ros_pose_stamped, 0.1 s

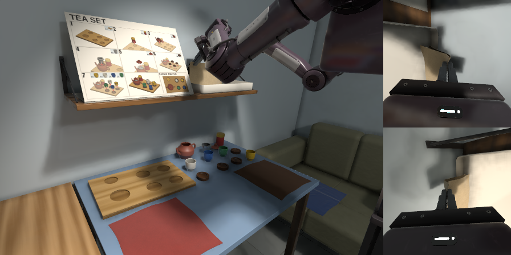R 735 -174 488, 76 1 -64, -64 -1 -76, 2. L 733 21 488, 77 1 -64, 64 0 77, 2. Base. Camera -109 695 502, 74 -59 -31, -61 -79 5
right_pose: {position: {x: 0.7349, y: -0.1741, z: 0.4881}, orientation: {x: -0.646, y: 0.636, z: -0.295, w: 0.301}}
right_gripper: {position: 0.0023}
left_pose: {position: {x: 0.7330, y: 0.0206, z: 0.4882}, orientation: {x: 0.640, y: 0.642, z: 0.301, w: 0.296}}
left_gripper: {position: 0.0023}
base: {forward: 0.0000, left: 0.0000, turn_left: 0.000}

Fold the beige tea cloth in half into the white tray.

right_pose: {position: {x: 0.7220, y: -0.1744, z: 0.4783}, orientation: {x: -0.648, y: 0.638, z: -0.294, w: 0.295}}
right_gripper: {position: 0.0000}
left_pose: {position: {x: 0.7192, y: 0.0204, z: 0.4785}, orientation: {x: 0.641, y: 0.645, z: 0.295, w: 0.294}}
left_gripper: {position: 0.0000}
